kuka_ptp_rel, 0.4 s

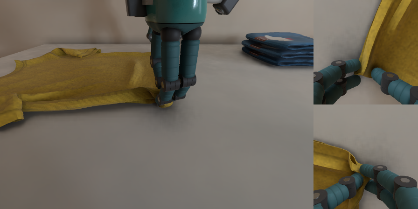R joints 116 43 -88 122 90 -77 -94, 353 -15 824, -1 -1 -100, -94 -33 1, 0, tips 0 -10 144, 12 0 146, -12 4 146. L joints 117 18 -87 40 -81 82 158, 633 -24 824, 3 1 -100, -37 93 0, 13, tips 0 16 144, 12 -15 146, -12 -14 146. Torso joints 392. Base. Head 0 37. Camera 183 0 931, 80 0 -60, 0 -100 0

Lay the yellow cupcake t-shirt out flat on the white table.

L: PTP_REL {A1 0.22, A2 -1.70, A3 0.13, A4 -2.90, A5 0.15, A6 0.37, A7 -1.16}
L: GRIP(31.2)
L: SET_thumb({thumb_x 0.0, thumb_y -0.2, thumb_z 0.4})
L: SET_index({index_x 0.0, index_y 1.0, index_z 0.7})
L: SET_middle({middle_x 0.0, middle_y 1.0, middle_z 0.4})
